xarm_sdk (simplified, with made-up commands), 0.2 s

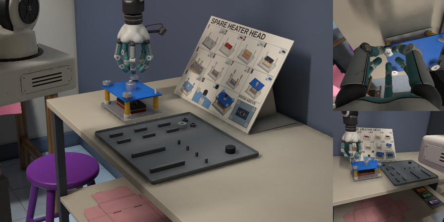R 621 262 123, 0 0 -100, -98 -19 0, 36, tips 0 -26 147, 24 -8 147, 15 21 147, -15 21 147, -25 -8 146. Base. Camera -484 -1125 645, 63 69 -36, 74 -67 1
arm.set_servo_cartesian([621.2, 262.1, 122.6, -179.9, 0.0, -79.0])
arm.set_gripper_position(196)
arm.move_thumb(0.0, -26.3, 146.9)
arm.move_index(24.5, -7.9, 146.7)
arm.move_middle(15.5, 21.5, 146.8)
arm.move_ring(-15.0, 21.2, 146.8)
arm.move_little(-25.2, -7.5, 146.4)
base.move(0.0, 0.0, 0.0)

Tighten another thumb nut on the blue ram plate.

arm.set_servo_cartesian([621.6, 262.5, 107.3, -179.9, 0.0, -79.0])
arm.move_thumb(0.0, -26.0, 146.0)
arm.move_index(24.8, -8.7, 146.4)
arm.move_middle(16.1, 21.5, 146.5)
arm.move_ring(-14.4, 21.6, 146.1)
arm.move_little(-25.1, -7.5, 146.5)
base.move(0.1, 0.1, 0.0)
